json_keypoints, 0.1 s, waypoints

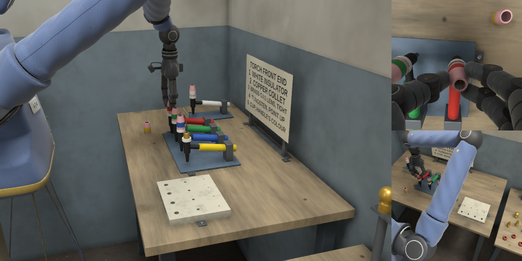R 628 116 154, -2 2 -100, 0 100 2, 13, tips 0 -19 176, 15 18 178, -15 16 177. Base. Camera 361 -1304 611, 23 90 -37, 97 -26 -2
{"arm": {"points": [630.7, 113.1, 273.6, 628.3, 99.0, 153.3, 628.4, 132.3, 154.0], "thumb": [0.0, -18.8, 175.8], "index": [15.2, 18.1, 177.8], "middle": [-15.2, 15.8, 177.3]}, "base": [0.0, 0.0, 0.000]}

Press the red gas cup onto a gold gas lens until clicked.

{"arm": {"points": [629.7, 113.1, 263.1, 627.4, 105.5, 142.9, 627.5, 126.1, 143.4], "thumb": [0.0, 13.2, 159.1], "index": [15.2, -9.3, 165.0], "middle": [-15.2, -8.0, 165.8]}, "base": [0.1, -0.1, 0.000]}
